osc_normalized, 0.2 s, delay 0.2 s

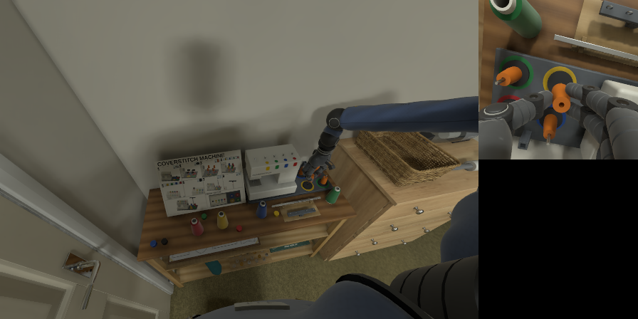R 662 -553 112, 0 0 -100, -15 99 0, 15, tips 0 -18 177, 15 19 178, -15 20 178. Base. Camera 135 -27 880, 69 -15 -71, -22 -98 0

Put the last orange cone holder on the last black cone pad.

[-0.001, 0.002, -0.089, 0.000, 0.000, 0.000, 0.99, 0.000, 0.000, 0.000, 0.000, 0.000, 0.000, 0.000, 0.000, 0.000, 0.000, 0.000, 0.000]
